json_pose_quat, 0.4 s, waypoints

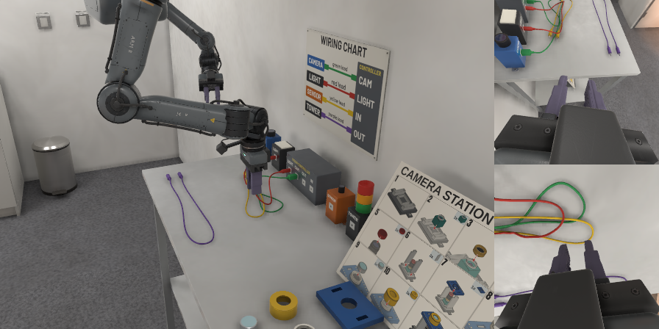R 246 -310 81, 3 0 -100, -12 -99 0, 26. L 334 216 182, -26 -78 -57, -95 31 0, 30. Base. Camera -268 -1335 685, 39 82 -42, 90 -44 -1
{"right": {"position": [0.246, -0.310, 0.081], "rotation": [0.000, 0.998, -0.062, 0.013], "gripper": 0.026}, "left": {"position": [0.334, 0.216, 0.182], "rotation": [0.376, 0.519, -0.717, 0.274], "gripper": 0.030}, "base": [0.000, 0.000, 0.000]}

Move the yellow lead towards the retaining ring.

{"right": {"position": [0.236, -0.340, 0.065], "rotation": [0.003, 0.983, -0.183, -0.001]}, "left": {"position": [0.335, 0.215, 0.182], "rotation": [0.377, 0.516, -0.718, 0.275]}, "base": [0.000, 0.000, 0.001]}
